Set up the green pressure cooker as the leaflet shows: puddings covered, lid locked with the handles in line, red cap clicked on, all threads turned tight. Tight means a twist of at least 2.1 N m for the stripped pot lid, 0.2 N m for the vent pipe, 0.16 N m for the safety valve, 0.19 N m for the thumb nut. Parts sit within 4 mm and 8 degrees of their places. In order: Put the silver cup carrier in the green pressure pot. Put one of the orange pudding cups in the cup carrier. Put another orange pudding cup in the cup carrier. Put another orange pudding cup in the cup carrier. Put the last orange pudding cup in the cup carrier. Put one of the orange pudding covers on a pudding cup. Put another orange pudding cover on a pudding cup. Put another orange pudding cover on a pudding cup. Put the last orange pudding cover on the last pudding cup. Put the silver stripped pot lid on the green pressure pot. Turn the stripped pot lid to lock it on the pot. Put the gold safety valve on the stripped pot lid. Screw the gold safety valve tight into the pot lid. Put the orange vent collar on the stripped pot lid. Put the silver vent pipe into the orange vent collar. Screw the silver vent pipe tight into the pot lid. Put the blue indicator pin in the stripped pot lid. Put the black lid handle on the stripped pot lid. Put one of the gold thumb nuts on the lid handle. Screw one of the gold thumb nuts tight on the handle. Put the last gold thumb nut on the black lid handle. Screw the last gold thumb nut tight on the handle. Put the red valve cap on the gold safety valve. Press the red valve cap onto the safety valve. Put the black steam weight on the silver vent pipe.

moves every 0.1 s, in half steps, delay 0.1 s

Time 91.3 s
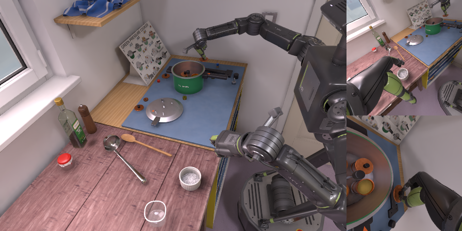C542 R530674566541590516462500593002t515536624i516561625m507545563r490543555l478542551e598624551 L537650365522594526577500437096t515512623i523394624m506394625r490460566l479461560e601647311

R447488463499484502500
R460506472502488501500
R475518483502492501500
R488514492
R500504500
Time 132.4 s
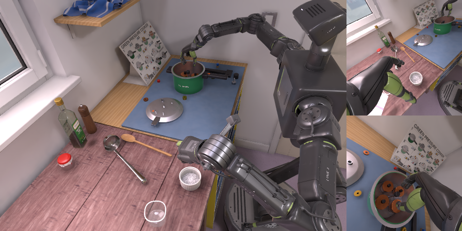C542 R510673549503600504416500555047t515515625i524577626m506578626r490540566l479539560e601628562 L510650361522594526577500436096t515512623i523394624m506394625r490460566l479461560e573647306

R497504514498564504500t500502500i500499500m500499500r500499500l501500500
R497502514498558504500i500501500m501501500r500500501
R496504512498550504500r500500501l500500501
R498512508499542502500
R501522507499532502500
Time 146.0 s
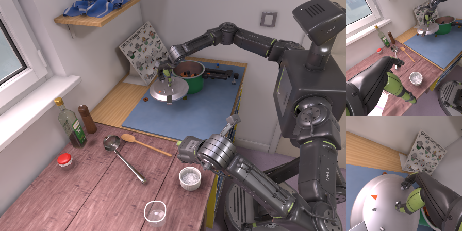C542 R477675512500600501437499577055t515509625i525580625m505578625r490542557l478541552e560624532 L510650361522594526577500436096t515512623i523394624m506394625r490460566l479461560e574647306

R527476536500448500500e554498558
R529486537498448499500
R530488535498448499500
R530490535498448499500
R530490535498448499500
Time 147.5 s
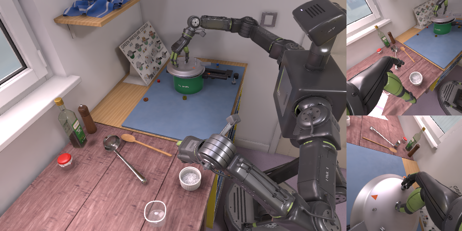C542 R498666539499600499415499447055t515509625i525580625m505578625r490543556l478542551e591632558 L510650361522594526577500436096t515512623i523394624m506394625r490460566l479461560e573647306

R522496524501460498500
R519500520502464501500
R517512515502472501500
R513522511501482498500
R508516506501490498500
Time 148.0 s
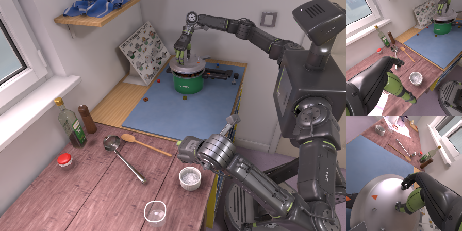C542 R503667546499600499442498418055t515509625i525580625m505578625r490543556l478542551e587633557 L510650361522594526577500436096t515512623i523394624m506394625r490460566l479461560e573647306

hold
hold
hold
hold
hold
R501494498
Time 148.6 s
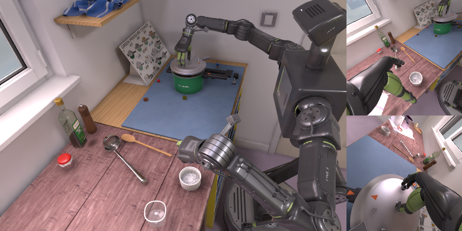C542 R505670547500600499448499415055t515509625i525580625m505578625r490543556l478542551e587634556 L510650361522594526577500436096t515512623i523394624m506394625r490460566l479461560e573647306

hold
Ri497482497m502488498
hold
hold
R501506498502502496500
R501516498501502494500
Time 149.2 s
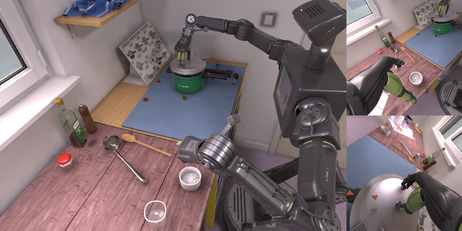C542 R504670547500600499447499415056t515509625i525580625m506579625r490543556l478542551e587634556 L510650361522594526577500436096t515512623i523394624m506394625r490460566l479461560e573647306

R501520498
R503518499
R503518499
R503516499e501502498
R503508499e498498499
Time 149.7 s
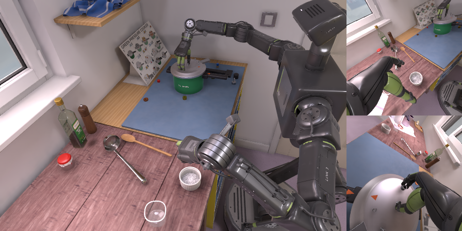C542 R504677547502600499447500415056t515509625i525580625m506579625r490543556l478542551e586637556 L510650361522594526577500436096t515512623i523394624m506394625r490460566l479461560e573647306

Re496500498
hold
hold
R503500499500500500500t502523497i497486498m501491498
Rt501508500i499495500m500497500
Rt500499500i500501500m500501500
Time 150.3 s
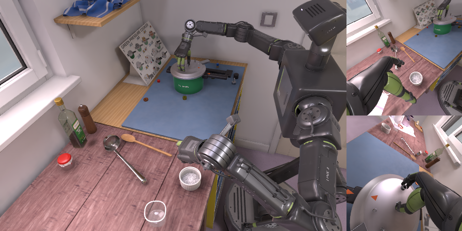C542 R504677547502600499447500415056t514508624i525580625m506579625r490543556l478542551e586637556 L510650361522594526577500436096t515512623i523394624m506394625r490460566l479461560e573647306

Rt500497500i500503500m500503500
R504500502t500496500i500505500m500505500
Rt500491500i499512500m500514500r500498504l500498504
Rt501494500m501515500r500499503l500499503
Rt501498500i499506500m501514499r500498507l501498506
R501496498m501508499r500499504l500500503
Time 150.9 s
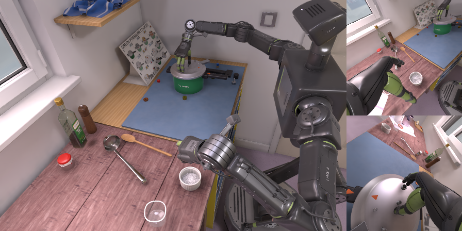C542 R504677547502600499447500415079t515499625i524593626m506594626r490542559l478540554e586637556 L510650361522594526577500436096t515512623i523394624m506394625r490460566l479461560e573647306

R501480498m500501500r500500504l500500503
R503460499t500501500i500499500m500496501r500500502l500500502
R502450501m500494501r500500502
R503448499r500500502
R503452499r500500502l501500501
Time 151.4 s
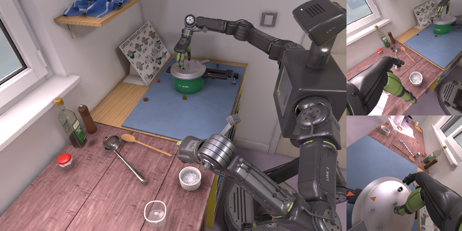C542 R504669547502600499447500415077t515501625i524592626m507594626r490541564l478540558e585634556 L510650361522594526577500436096t515512623i523394624m506394625r490460566l479461560e573647306

R503458499r500499501
R502474501r500499501
Rl500499501
hold
hold
hold
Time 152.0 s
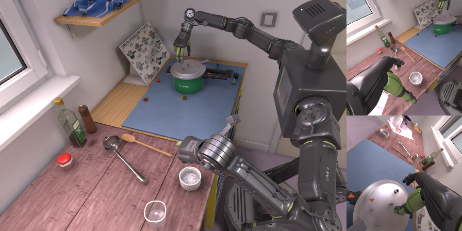C542 R504663547502600499447500415076t515501625i524592626m507592626r490540566l479539560e584631555 L510650361522594526577500436096t515512623i523394624m506394625r490460566l479461560e573647306

B500499501
R503498499 B497493504
B491482511
B484470519
B479460526
B475452530
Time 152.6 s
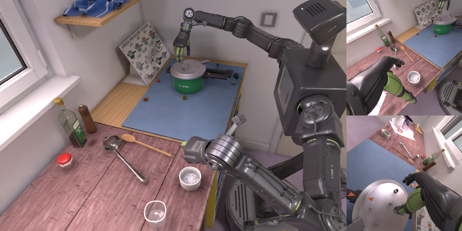C542 R504662548503600500450501414076t515501625i524592626m507592626r490540566l479539560e585631560 L516651363522594527579500438096t515512623i523394624m506394625r490460566l479461560e582647311

B473447533
B473446534
B475448533
B478454530
B481462524
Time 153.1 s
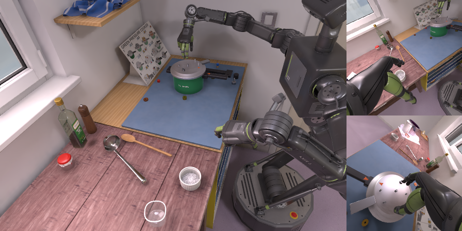C542 R510663560502600499461500408076t515501625i524592626m507592626r490540566l479539560e587631580 L545650378517594529586500448096t515512623i523394624m506394625r490460566l479461560e615647332

B486473517
B492485510
hold
hold
hold
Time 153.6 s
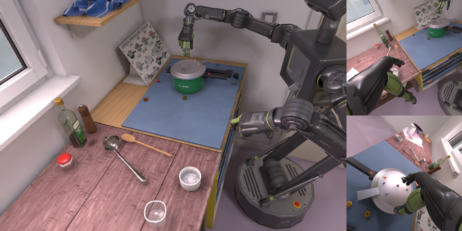C542 R511663565502600499466500406076t515501625i524592626m507592626r490540566l479539560e587631589 L556650385516594530589500453096t515512623i523394624m506394625r490460566l479461560e630647344

hold
hold
hold
hold
hold
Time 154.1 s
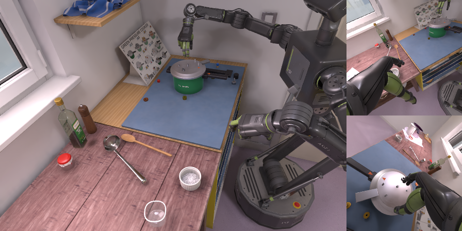C542 R511663564502600499466500406076t515501625i524592626m507592626r490540566l479539560e587631589 L556650384516594530588500453096t515512623i523394624m506394625r490460566l479461560e629647343

hold
hold
hold
Re504484500
Re504472500
